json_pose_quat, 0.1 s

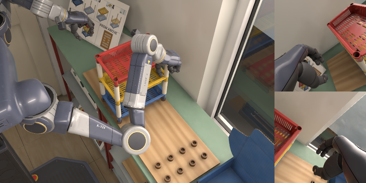R 572 -209 369, 0 1 -100, 100 -6 0, 32, tips 15 23 124, 24 70 125, 6 70 125, -10 40 66, -21 39 60. L 417 161 370, 14 0 -99, -99 6 -14, 32, tips 15 -23 124, 23 -71 126, 7 -71 125, -10 -40 66, -21 -39 60. Base. Camera 37 -785 1215, 36 52 -78, 82 -57 0
{"right": {"position": [0.572, -0.209, 0.369], "rotation": [0.002, -0.726, -0.687, -0.003], "gripper": 0.032, "thumb": [0.015, 0.023, 0.124], "index": [0.024, 0.070, 0.125], "middle": [0.006, 0.070, 0.125], "ring": [-0.010, 0.040, 0.066], "little": [-0.021, 0.039, 0.060]}, "left": {"position": [0.417, 0.161, 0.370], "rotation": [0.051, -0.684, 0.726, -0.047], "gripper": 0.032, "thumb": [0.015, -0.023, 0.124], "index": [0.023, -0.071, 0.126], "middle": [0.007, -0.071, 0.125], "ring": [-0.010, -0.040, 0.066], "little": [-0.021, -0.039, 0.060]}, "base": [0.000, 0.000, 0.000]}

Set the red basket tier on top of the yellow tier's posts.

{"done": true}
